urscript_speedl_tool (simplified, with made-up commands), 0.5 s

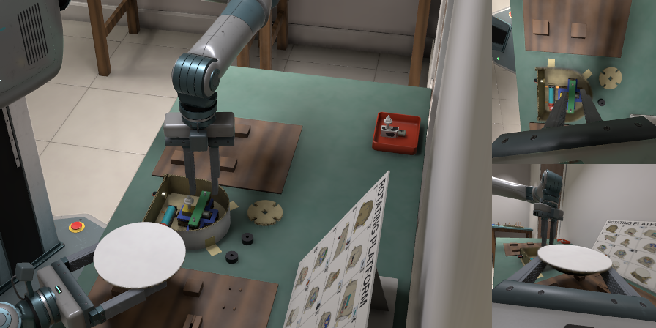R -202 995 973, 82 0 57, 57 0 -82, 114. L -103 1015 1194, 0 100 0, 100 0 -2, 32. Base. Camera 1093, -1 63 78, 100 2 0

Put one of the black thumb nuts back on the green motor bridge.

right: speedl(in_tool([-0.002, 0.001, 0.000, 0.00, 0.01, 0.00]), a=5)
right: rq_move(33)
left: speedl(in_tool([-0.173, 0.049, -0.003, -0.01, 0.01, -1.76]), a=5)
left: rq_move(188)
set_base([0.000, 0.000, 0.000])
